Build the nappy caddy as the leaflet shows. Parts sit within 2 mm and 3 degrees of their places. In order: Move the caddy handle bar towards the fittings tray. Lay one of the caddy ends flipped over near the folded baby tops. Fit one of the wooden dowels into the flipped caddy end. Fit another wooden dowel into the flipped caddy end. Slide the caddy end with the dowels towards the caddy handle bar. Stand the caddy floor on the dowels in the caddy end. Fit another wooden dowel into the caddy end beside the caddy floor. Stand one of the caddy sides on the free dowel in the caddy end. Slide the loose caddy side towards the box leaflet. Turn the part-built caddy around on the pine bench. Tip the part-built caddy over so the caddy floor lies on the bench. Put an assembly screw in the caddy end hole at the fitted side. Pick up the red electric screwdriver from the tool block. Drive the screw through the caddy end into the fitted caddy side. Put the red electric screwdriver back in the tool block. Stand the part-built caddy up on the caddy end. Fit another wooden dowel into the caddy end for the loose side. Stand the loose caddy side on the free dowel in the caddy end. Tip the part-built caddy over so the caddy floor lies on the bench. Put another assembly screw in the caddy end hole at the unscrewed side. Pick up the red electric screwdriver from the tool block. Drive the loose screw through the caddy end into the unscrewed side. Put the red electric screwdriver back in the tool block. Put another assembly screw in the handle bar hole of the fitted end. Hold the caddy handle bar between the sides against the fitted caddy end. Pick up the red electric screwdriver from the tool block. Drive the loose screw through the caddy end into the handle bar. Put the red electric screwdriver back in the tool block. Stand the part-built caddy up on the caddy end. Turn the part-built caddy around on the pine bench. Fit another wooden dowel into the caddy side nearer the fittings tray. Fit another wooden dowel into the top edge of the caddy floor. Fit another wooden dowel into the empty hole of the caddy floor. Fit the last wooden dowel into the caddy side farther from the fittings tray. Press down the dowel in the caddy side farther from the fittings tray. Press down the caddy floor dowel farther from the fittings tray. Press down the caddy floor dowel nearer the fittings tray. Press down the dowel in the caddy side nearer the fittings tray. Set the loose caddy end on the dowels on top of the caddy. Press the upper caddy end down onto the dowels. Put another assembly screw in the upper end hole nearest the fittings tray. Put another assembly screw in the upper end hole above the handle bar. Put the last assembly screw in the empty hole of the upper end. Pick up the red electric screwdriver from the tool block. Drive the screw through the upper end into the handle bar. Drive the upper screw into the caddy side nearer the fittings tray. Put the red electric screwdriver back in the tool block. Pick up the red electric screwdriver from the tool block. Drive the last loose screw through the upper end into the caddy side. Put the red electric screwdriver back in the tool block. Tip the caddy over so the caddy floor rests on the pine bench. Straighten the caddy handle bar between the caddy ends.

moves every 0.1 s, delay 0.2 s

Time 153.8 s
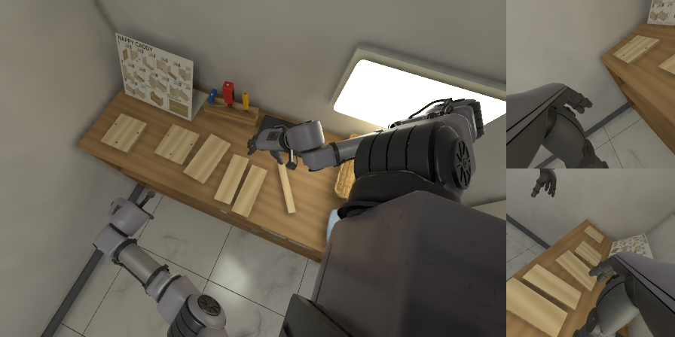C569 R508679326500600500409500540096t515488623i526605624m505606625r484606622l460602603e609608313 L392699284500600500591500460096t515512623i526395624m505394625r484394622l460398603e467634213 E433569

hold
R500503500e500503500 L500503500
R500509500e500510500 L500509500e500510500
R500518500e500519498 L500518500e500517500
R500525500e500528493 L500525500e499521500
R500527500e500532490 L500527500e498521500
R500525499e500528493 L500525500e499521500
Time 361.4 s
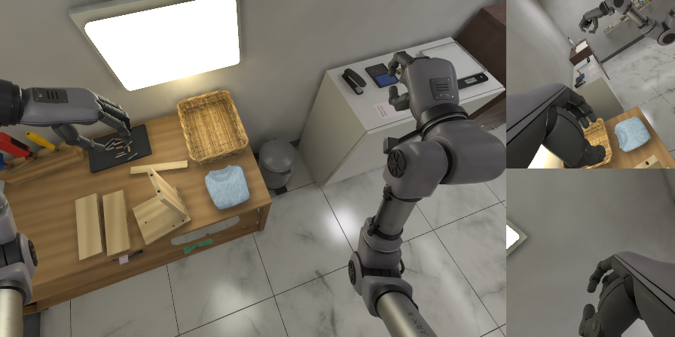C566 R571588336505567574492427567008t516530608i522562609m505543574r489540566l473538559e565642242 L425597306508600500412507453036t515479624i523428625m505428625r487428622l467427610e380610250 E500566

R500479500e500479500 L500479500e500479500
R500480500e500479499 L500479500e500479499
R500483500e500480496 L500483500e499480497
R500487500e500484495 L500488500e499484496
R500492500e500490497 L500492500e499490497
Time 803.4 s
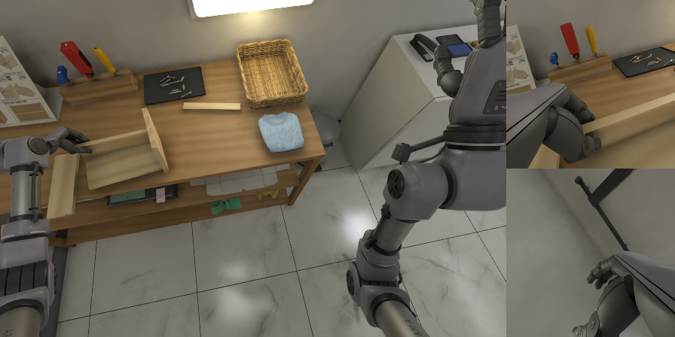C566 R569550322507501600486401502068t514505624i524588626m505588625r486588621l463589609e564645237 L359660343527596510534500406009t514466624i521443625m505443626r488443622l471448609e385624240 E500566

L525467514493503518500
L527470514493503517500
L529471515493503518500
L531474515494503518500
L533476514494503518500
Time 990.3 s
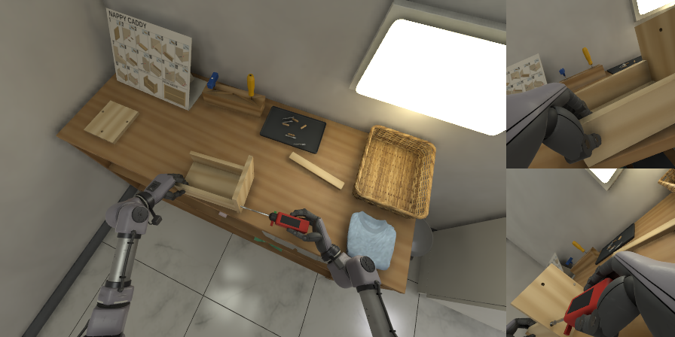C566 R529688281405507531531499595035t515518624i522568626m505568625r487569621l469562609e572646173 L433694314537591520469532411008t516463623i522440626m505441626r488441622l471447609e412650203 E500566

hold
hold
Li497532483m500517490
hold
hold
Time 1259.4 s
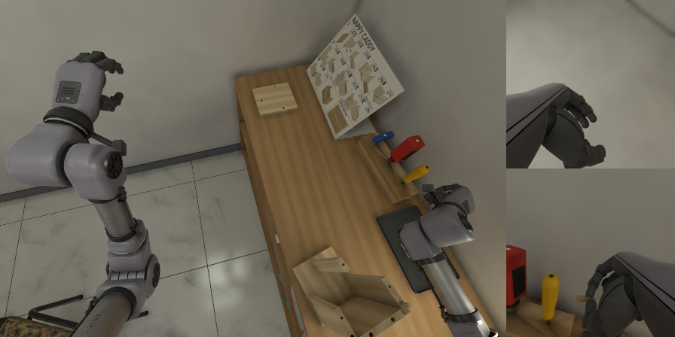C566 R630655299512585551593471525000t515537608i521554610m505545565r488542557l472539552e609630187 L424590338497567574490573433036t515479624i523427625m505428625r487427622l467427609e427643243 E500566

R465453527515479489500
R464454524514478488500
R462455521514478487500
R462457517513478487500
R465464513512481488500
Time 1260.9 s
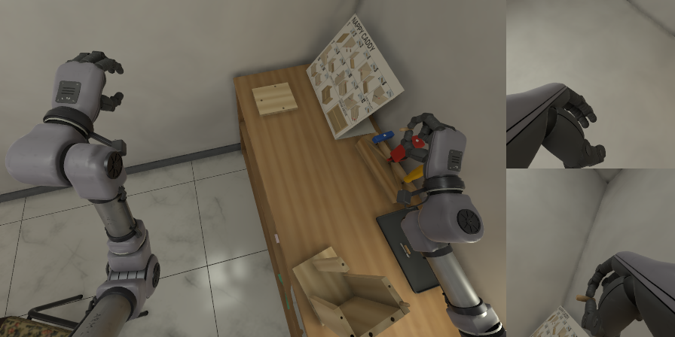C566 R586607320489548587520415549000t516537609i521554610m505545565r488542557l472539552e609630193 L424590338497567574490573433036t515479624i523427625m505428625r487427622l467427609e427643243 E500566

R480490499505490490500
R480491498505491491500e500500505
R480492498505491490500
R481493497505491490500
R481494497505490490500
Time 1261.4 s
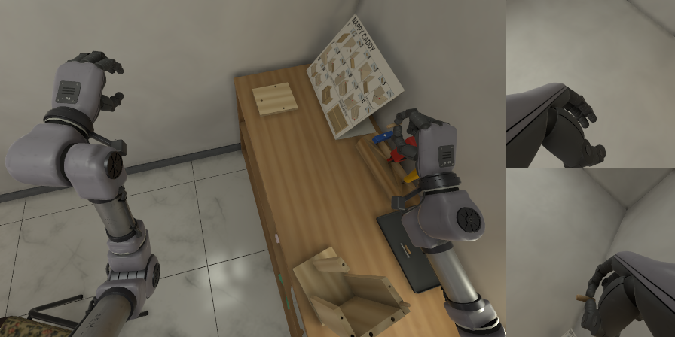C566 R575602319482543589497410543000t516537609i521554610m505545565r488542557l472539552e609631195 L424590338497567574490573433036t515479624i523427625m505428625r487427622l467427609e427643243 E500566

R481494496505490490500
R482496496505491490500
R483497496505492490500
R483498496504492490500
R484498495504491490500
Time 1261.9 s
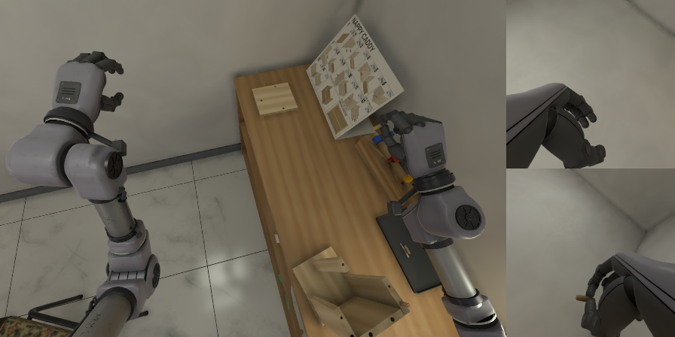C566 R566599317476539589474409533000t516537609i521554610m505545565r488542557l472539552e608632197 L424591338497567574490573433036t515479624i523427625m505428625r487427622l467427609e427643243 E500566

R485500495504491490500
R484501495505491489500
R483502494505490488500
R482504493505488486500
R482507492506487484500
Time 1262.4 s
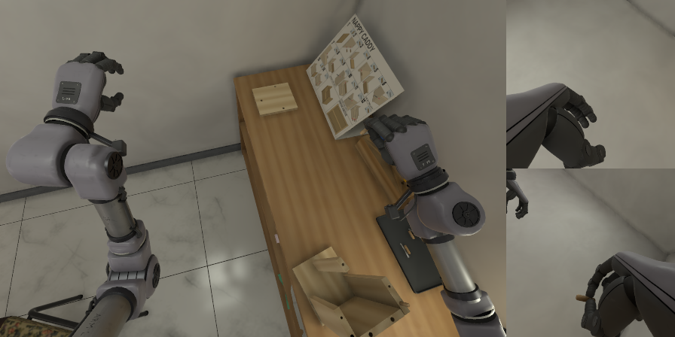C566 R557599315469537588452414520000t516537609i521554610m505545565r488542557l472539552e608632200 L424590338497567574490573433036t515479624i523427625m505428625r487427622l467427609e427643243 E500566

R480511490507485481500
R480514489508483479500
R483519489508482477500
R487522489507481476500
R492526489506480476500
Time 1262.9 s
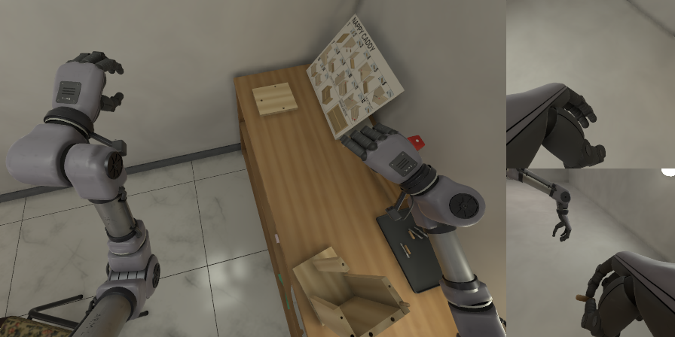C566 R547606310460539583424435494000t516537609i521554610m505545565r488542557l472539552e607633205 L424590338497567574490573433036t515479624i523427625m505428625r487427622l467427609e427643243 E500566

R498528490505480477500
R504528493504481480500
R508526496502483484500
R511520500500486489500
R510514502499491493500
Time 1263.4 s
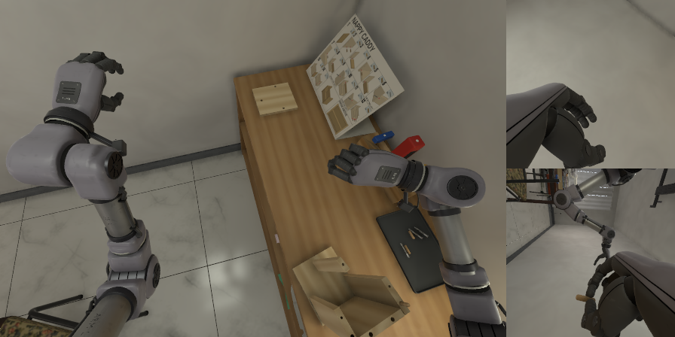C566 R546620305450549572413468462000t516537609i521554610m505545565r488542557l472539552e606633212 L424590338497567574490573433036t515479624i523427625m505428625r487427622l467427609e427643243 E500566

R507507502499495497500
hold
R500501500500500500500
hold
R500500500
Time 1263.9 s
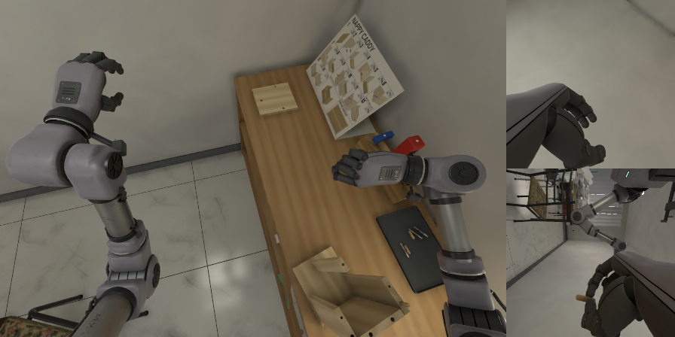C566 R549624305447552567415473454000t516537609i521554610m505545565r488542557l472539552e605633216 L424590338497567574490573433036t515479624i523427625m505428625r487427622l467427609e427643243 E500566

B499500499
B493501492
B481503478
B466506461
B454509447
B445512437
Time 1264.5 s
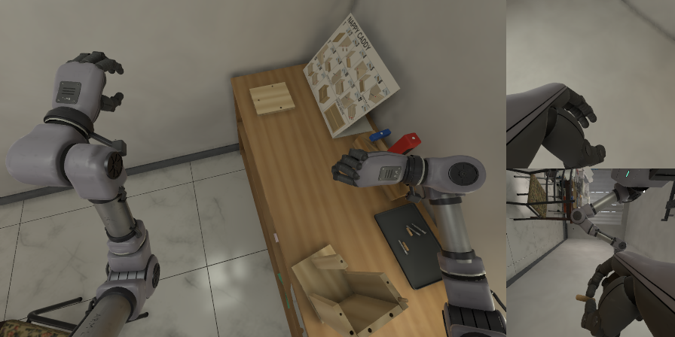C566 R548623306447552567415473454000t516537609i521554610m505545565r488542557l472539552e605633211 L424590339497567574490574433036t515479624i523427625m505428625r487427622l467427609e428643242 E500566

B438514428
B437514426
B437514426
B443512433
B451510442
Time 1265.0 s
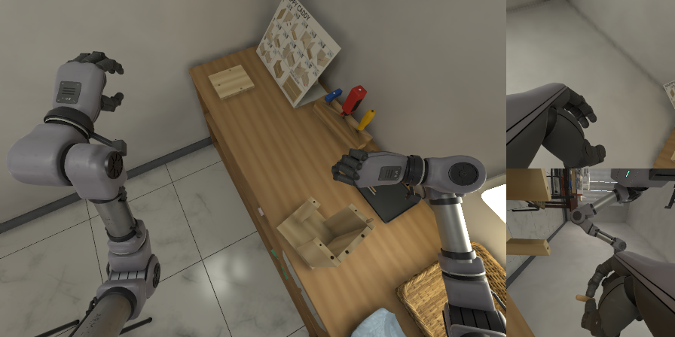C566 R549624305447552567415473454000t516537609i521554610m505545565r488542557l472539552e605633210 L424591338497567574490573433036t515479624i523427625m505428625r487427622l467427609e428643242 E500566

B461508454
B474505470
B488502486
hold
Rt500503498
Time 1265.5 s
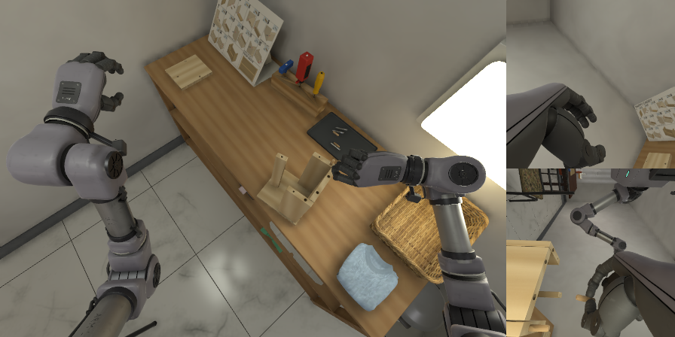C566 R549624305447552567415473454000t516537609i521554610m505545565r488542557l472539552e605633216 L424591338497567574490573433036t515479624i523427625m505428625r487427622l467427609e427643243 E500566

hold
hold
hold
hold
R498500502
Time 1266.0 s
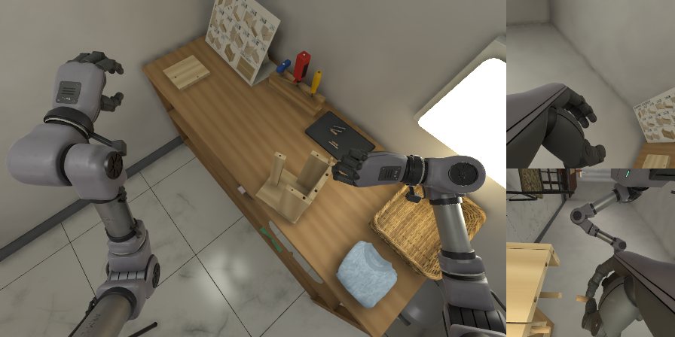C566 R548624305447552567415473454000t515537608i521553610m505545565r488542557l472539552e605633216 L424591338497567574490573433036t515479624i523427625m505428625r487427622l467427609e427643243 E500566

R497500503500499500500
hold
hold
R500500500
hold
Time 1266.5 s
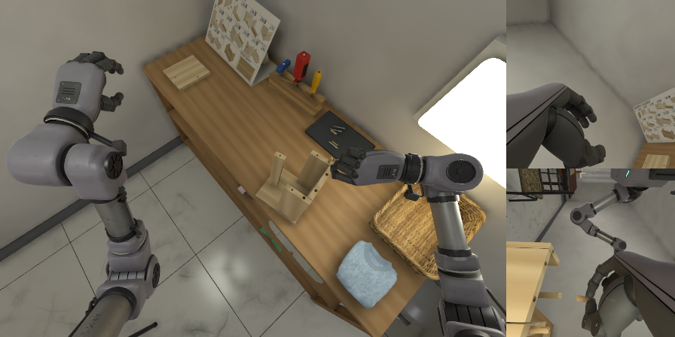C566 R548624306447552567416473454000t515537608i521553610m505545565r488542557l472539552e604634217 L424590338497567574490573433036t515479624i523427625m505428625r487427622l467427609e427643243 E500566

hold
hold
R500499501
R499499501
hold
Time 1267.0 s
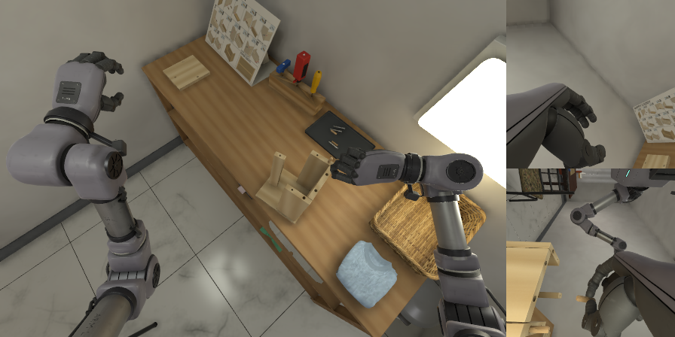C566 R548624306447552567416473454000t515537608i521553610m505545565r488542557l472539552e604634218 L424591338497567574490573433036t515479624i523427625m505428625r487427622l467427609e427643243 E500566

hold
hold
R501503500503500504500
R501506500507501508500
R500510499511501512500
R499511499513501513500
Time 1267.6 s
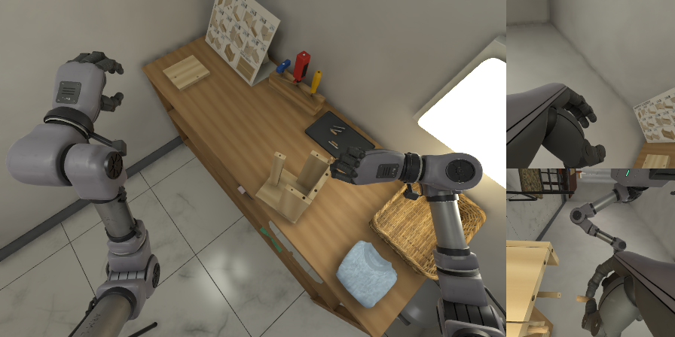C566 R548624306445549568417472453000t515537608i521553610m505545565r488542557l472539552e603635215 L424590338497567574490573433036t515479624i523427625m505428625r487427622l467427609e427643243 E500566

R499512500513501514500
R500512501513501514500
R500514500512501513500
R500516500511501511500
R500519500507500507500
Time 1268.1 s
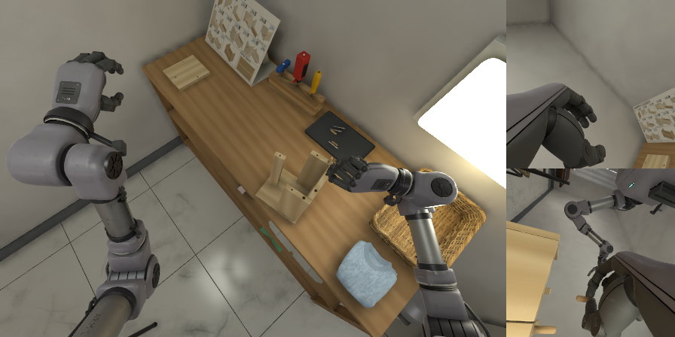C566 R547628307438518577423464447000t515537608i521553610m505545565r488542557l472539552e594642208 L424590338497567574490573433036t515479624i523427625m505428625r487427622l467427609e427643243 E500566

R501519500503500503500
R501512500
hold
hold
hold
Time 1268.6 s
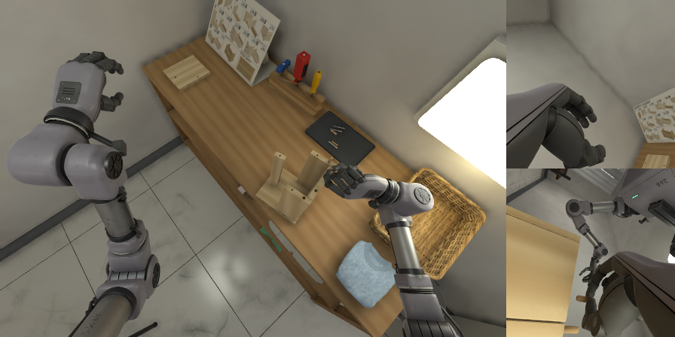C566 R547636307438506578426462444000t515537608i521553610m505545565r488542557l472539552e589645207 L424590338497567574490573433036t515479624i523427625m505428625r487427622l467427609e427643243 E500566

R500504500
R500507500
R500507500
R500505500
R500502501
R499501501
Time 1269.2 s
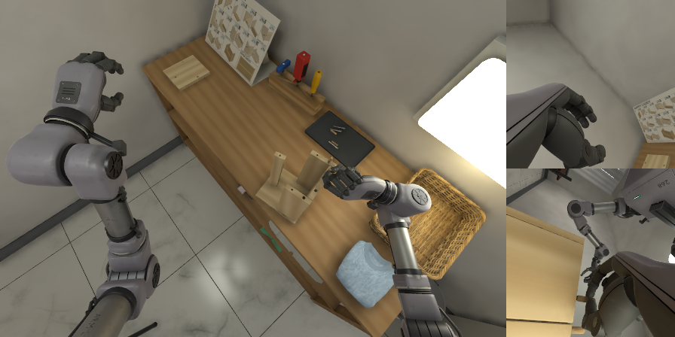C566 R547638307438507578426462444000t515537608i521553610m505545565r488542557l472539552e588645207 L424590338497567574490573433036t515479624i523427625m505428625r487427622l467427609e427643243 E500566

R498500501
R498501501
hold
R499501501
R499501500
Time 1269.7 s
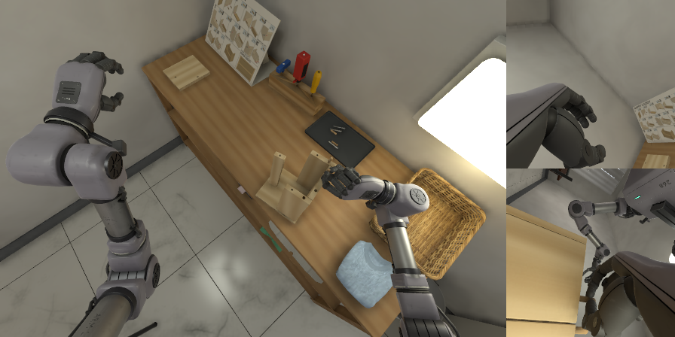C566 R547639307438507578426462444000t515537608i521553610m505545565r488542557l472539552e587645208 L424590338497567574490573433036t515479624i523427625m505428625r487427622l467427609e427643243 E500566

R500501499
hold
hold
R501500500t502504499
hold
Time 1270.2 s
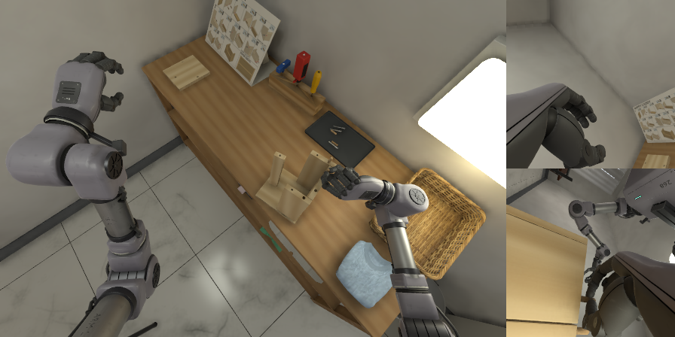C566 R547639307438507578426462444000t515537608i521553610m505545565r488542557l472539552e587646207 L424591338497567574490573433036t515479624i523427625m505428625r487427622l467427609e427643243 E500566

hold
hold
R500501500
R500502500
R500503500
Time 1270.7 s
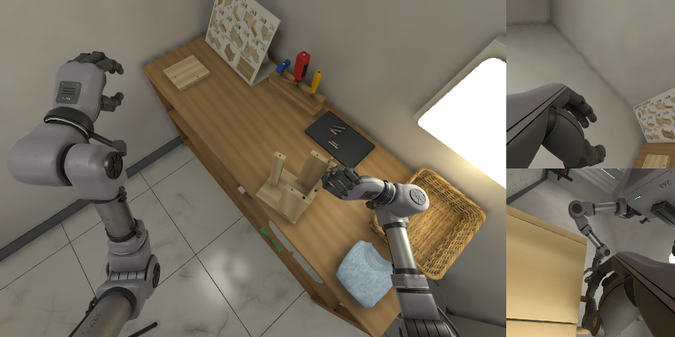C566 R547639307438507578426462444000t515537608i521553610m505545565r488542557l472539552e588645207 L424590338497567574490573433036t515479624i523427625m505428625r487427622l467427609e427643243 E500566

R500503500
hold
hold
hold
R500500500
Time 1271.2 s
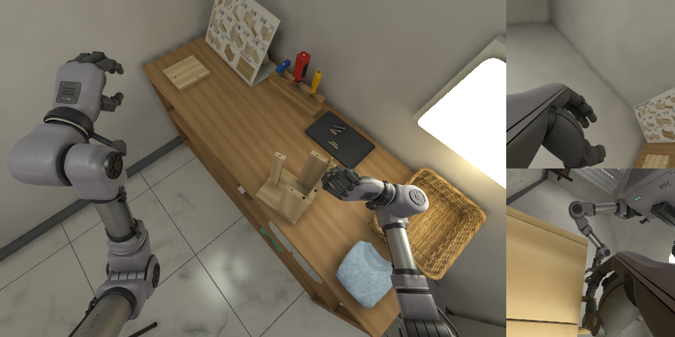C566 R547639307438507578426462444000t515537608i521553609m505545565r488542557l472539552e588645207 L424591338497567574490573433036t515479624i523427625m505428625r487427622l467427609e427643243 E500566

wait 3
Rt502502500i500497498
Rt500501500i500499500
Rt500499500i500501500
hold
Rt500499500i500501500
Rt500498500i500501500
Rt500495500i500505500
Rt501491501i501509500m500499504r500499504l500499503
Rt501494500i501507500m500499506r500498506l500499504
Rt501498500m500499507r500498507l500499505
Rm500500505r500499505l500499504
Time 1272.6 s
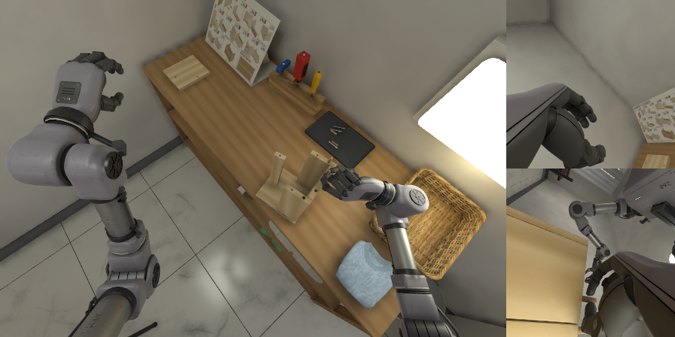C566 R547640307438507578426462444007t515530609i522561610m505544567r488542559l473539554e588645207 L424590338497567574490573433036t515479624i523427625m505428625r487427622l467427609e427643243 E500566

Rm500500504l500499503
Rt500501500
Rr500500501l500500501
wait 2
R505497493
R511493486
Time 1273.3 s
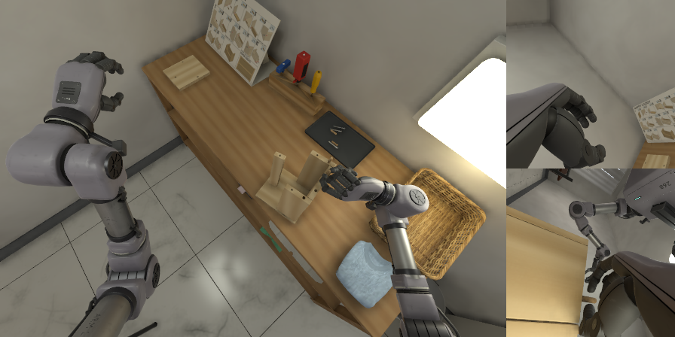C566 R547640307438507578426462444008t515530608i522563610m505544574r489540566l473538559e588645207 L424590338497567574490573433036t515479624i523427625m505428625r487427622l467427609e427643243 E500566

R514482483
R513471486501500500500
R509467490
R506470492
R504477494
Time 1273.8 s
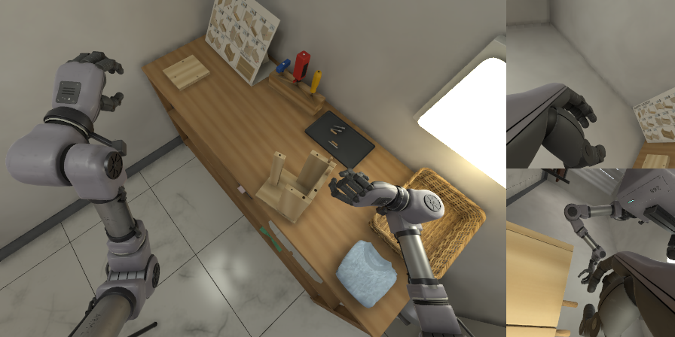C566 R552631300438507578426463444008t515530608i522563610m505544574r489540566l473538559e599639200 L424590338497567574490573433036t515479624i523427625m505428625r487427622l467427609e427643243 E500566

R503483496
R502491498
hold
hold
hold
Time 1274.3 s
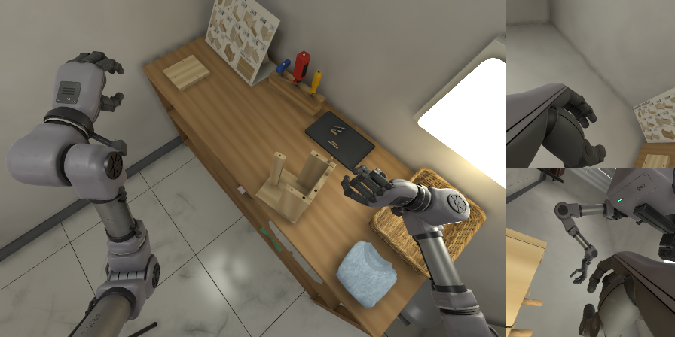C566 R554622298438506578426463444008t515530608i522563610m505544574r489540566l473538559e604635198 L424591338497567574490573433036t515479624i523427625m505428625r487427622l467427609e427643243 E500566

R500488500
R500477500
R500474500
R500480500
R500488500
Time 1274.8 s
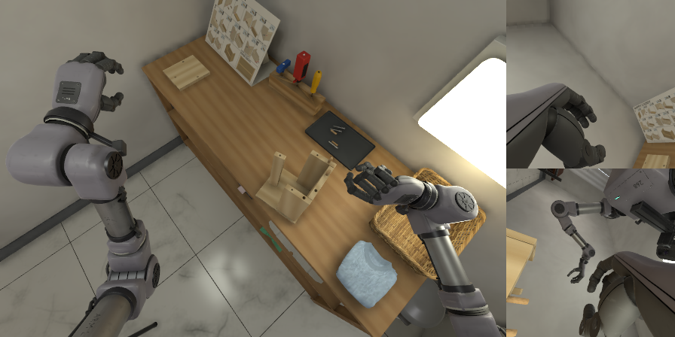C566 R554615298438506578426463444008t515530608i522563610m505544574r489540566l473538559e608632199 L424590338497567574490573433036t515479624i523427625m505428625r487427622l467427609e427643243 E500566

hold
hold
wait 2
R500499500 L500499500
R500495500e500494500 L500495500e500495500
R500487500e500487500 L500487500e500487500
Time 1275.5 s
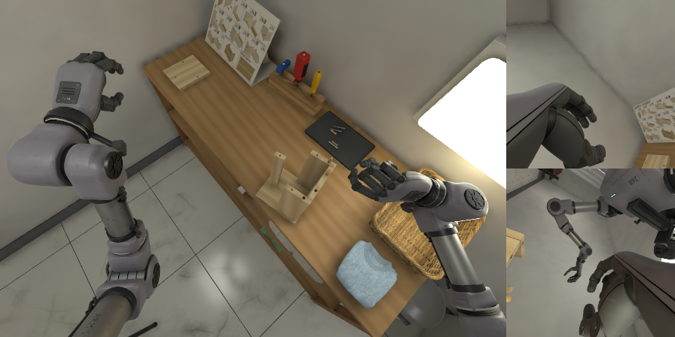C566 R554612298438506578426463444008t515530608i522563610m505544574r489540566l473538559e610630199 L424590338497567574490573433036t515479624i523427625m505428625r487427622l467427609e427643243 E500566

R500481500e500480500 L500481500e500481499
R500481500e500480500 L500481500e500480499
R500488500e499487499 L500488500e500487499
hold
hold
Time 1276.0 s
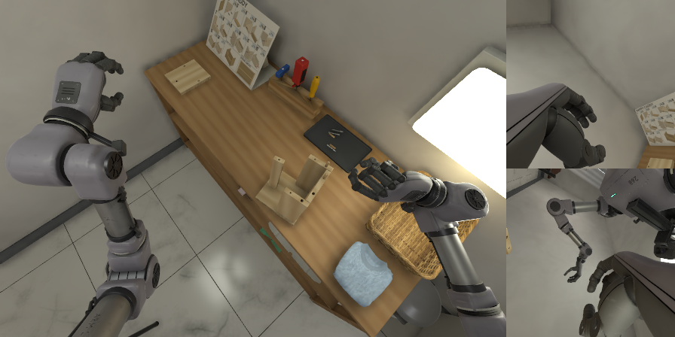C566 R554612298438506578426463444008t515530608i522563610m505544574r489540566l473538559e610630199 L424590338497567574490573433036t515479624i523427625m505428625r487427622l467427609e427643243 E500566

hold
hold
hold
B503499506
B510498517
B518496531
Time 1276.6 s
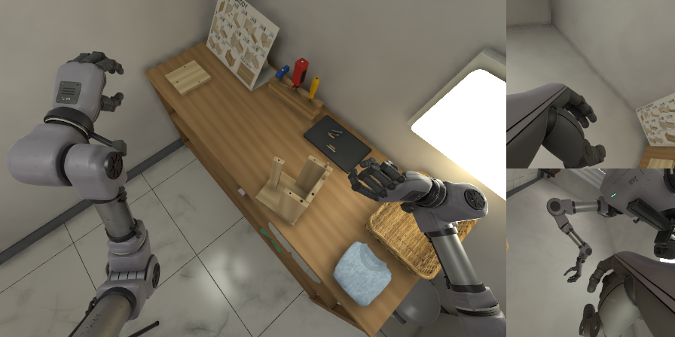C566 R554612298438506578426463444008t515530608i522563610m505544574r489540566l473538559e610630199 L424591338497567574490573433036t515479624i523427625m505428625r487427622l467427609e427643243 E500566

B526495544
B532494555
B538493565
B543492573
B546492578
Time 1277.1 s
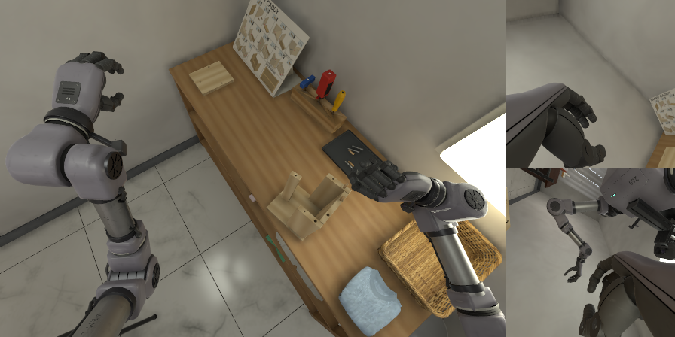C566 R554612298438506578426463444008t515530608i522563610m505544574r489540566l473538559e610630199 L424591338497567574490573433036t515479624i523427625m505428625r487427622l467427609e427643243 E500566

B547493580
B546493580
B545493579
B542493574
B538493566
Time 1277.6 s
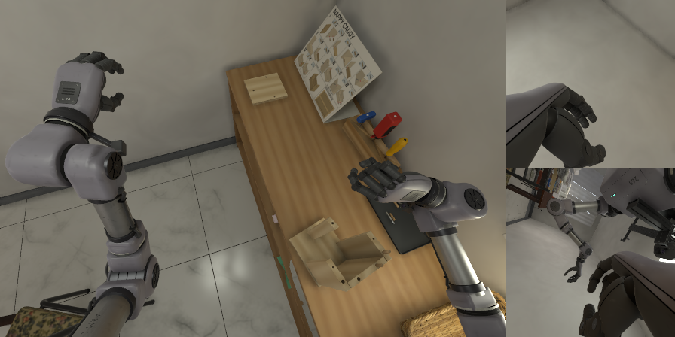C566 R554612298438506578426463444008t515530608i522563610m505544574r489540566l473538559e610631199 L424590338497567574490574433036t515479624i523427625m505428625r487427622l467427609e427643243 E500566

B533494557
B527495546
B520496534
B512497521
hold
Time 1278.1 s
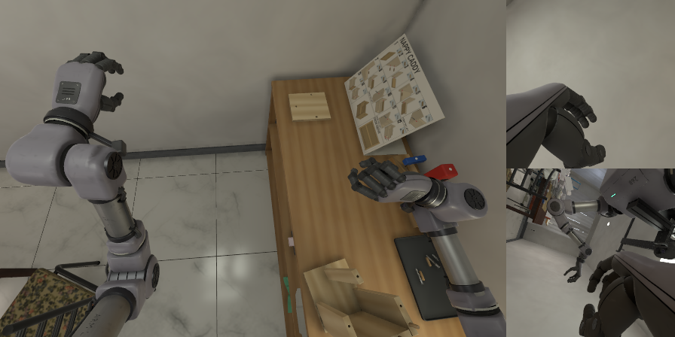C566 R554612298438506578426463444008t515530608i522563610m505544574r489540566l473538559e610631199 L424590339497567574490574433036t515479624i523427625m505428625r487427622l467427609e427643243 E500566

hold
hold
hold
hold
Rt501500500i500501501
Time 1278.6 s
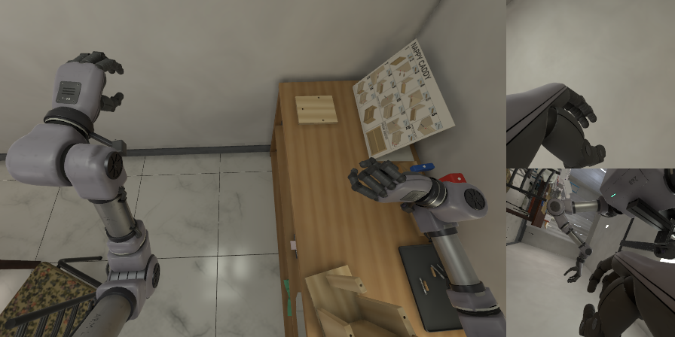C566 R554612298438506578426463444008t515530608i522563610m505544574r489540566l473538559e610630199 L424591338497567574490573433036t515479624i523427625m505428625r487427622l467427609e427643243 E500566

Rt517509503i501513507m500500510r500499503
Rt538526498i503538510m500517538r500502523l500499509
Rt546544486i507568494m500565550r498535551l498512533
Rt532555471i507565481m500599525r493587541l490552543
Rt505551467m500593490r491597512l484578522
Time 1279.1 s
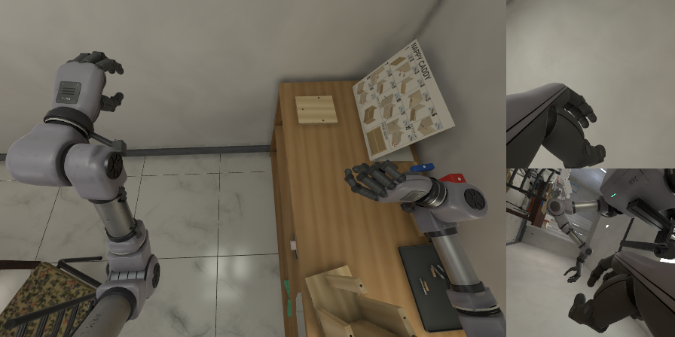C566 R554612298438506578426463444013t552551608i526600620m505559613r489542591l473537571e610630199 L424590338497567574490573433036t515479624i523427625m505428625r487427622l467427609e427643243 E500566

Rt492533477m500553475r493570485l484573493
Rt489516490i500501499m500511492l493533487
Rt495500502i498484514m500487510r499507494l498508494
Rt495484510i495454528m500442521r503471515l502490507
Rt488469512i492424526m500407494r507421509l510454512
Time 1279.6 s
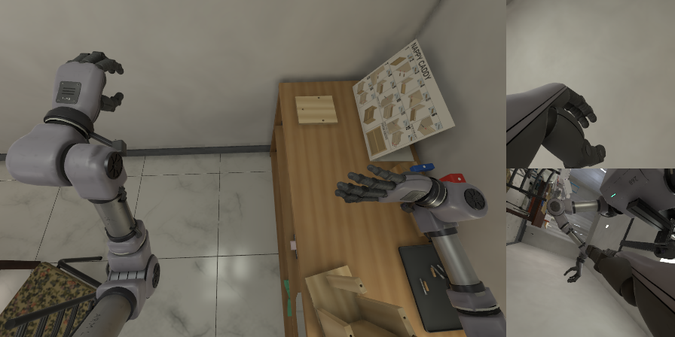C566 R554612298438506578426463444025t558602577i530638603m505645610r480640602l457616591e610630199 L424591338497567574490573433036t515479624i523427625m505428625r487427622l467427609e427643243 E500566

Rt476457506i493426512m500413461r508404472l515426488
Rt470458497i495451500m500450454r505431452l513436465
Ri498480497r501475455l506466458
Rt486484495i499494498m500497492r500497481
Rt494497495i500497499m500499494r500500493
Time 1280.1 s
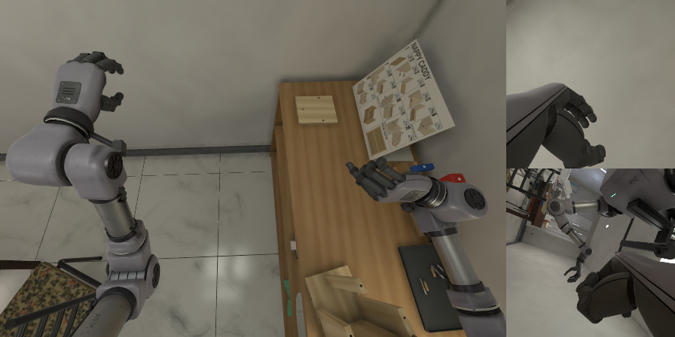C566 R554612298438506578426463444000t528550585i521554626m505544581r489540573l473539569e610630199 L424591338497567574490573433036t515479624i523427625m505428625r487427622l467427609e427643243 E500566

R501503501498501500500t497497498i500495498m500500495l500500497
R504512504491505500500i500496499
R508523508484510501500i500496499l500500499
R512532510478514502500i500497499
R515538509475517503500i500499500
